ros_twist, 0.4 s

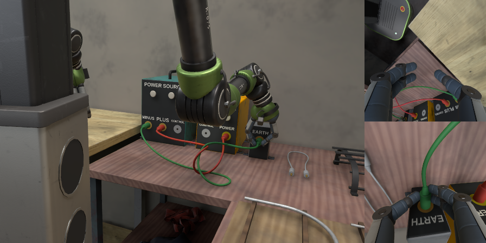R 556 -495 927, 25 2 -97, 26 96 9, 14, tips 0 -17 143, 12 13 146, -12 16 146. L 455 83 1023, 9 -19 -98, 92 39 1, 33, tips 0 26 145, 12 -24 147, -12 -24 147. Base. Camera -425 -260 1219, 97 4 -23, 5 -100 4

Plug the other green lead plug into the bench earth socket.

right_twist: {linear: {x: -0.003, y: 0.001, z: 0.007}, angular: {x: 0.00, y: 0.00, z: 0.00}}
right_gripper: {position: 0.018}
right_thumb: {thumb_x: 0.000, thumb_y: -0.004, thumb_z: 0.000}
right_index: {index_x: 0.000, index_y: 0.003, index_z: 0.000}
right_middle: {middle_x: 0.000, middle_y: 0.003, middle_z: 0.001}
left_twist: {linear: {x: -0.001, y: 0.000, z: 0.000}, angular: {x: 0.00, y: 0.00, z: 0.00}}
left_gripper: {position: 0.033}
left_thumb: {thumb_x: 0.000, thumb_y: 0.000, thumb_z: 0.000}
left_index: {index_x: 0.000, index_y: 0.000, index_z: 0.000}
left_middle: {middle_x: 0.000, middle_y: 0.000, middle_z: 0.000}
cmd_vel: {linear: {x: 0.000, y: 0.000}, angular: {z: 0.000}}
